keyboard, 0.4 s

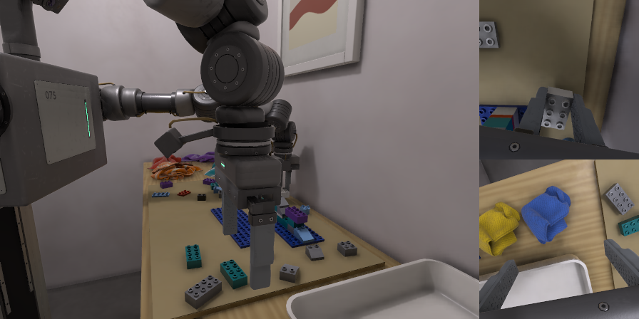R 3 174 298, -1 100 -1, -29 0 96, 110. L 151 297 909, 0 100 1, 99 0 14, 31. Base. Camera 361, 0 20 98, 100 1 0

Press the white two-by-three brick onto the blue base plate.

R> a11 f16 w20 k1 q36 j1 x60 L> a57 r52 s26 q4 x30
